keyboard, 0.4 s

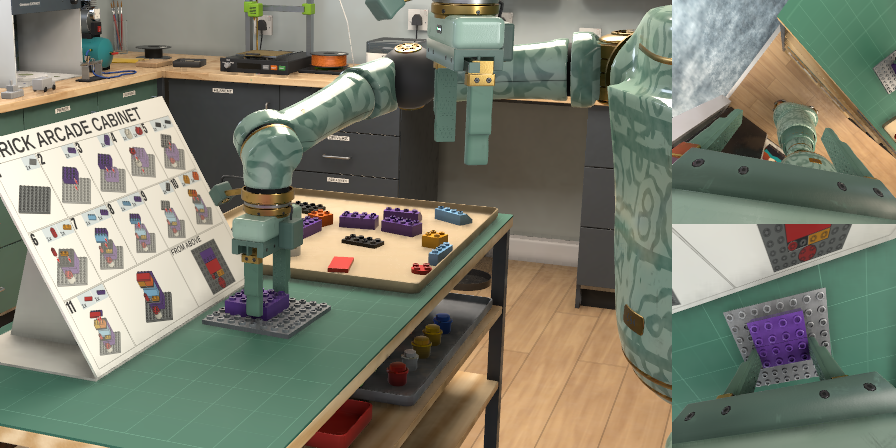R -86 474 1423, 0 100 -1, 42 1 91, 62. L 122 193 1072, 0 100 0, -15 0 99, 110. Base. Camera 499, 0 25 97, 100 -1 0

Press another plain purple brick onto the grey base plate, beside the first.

R> r4 k1 z15
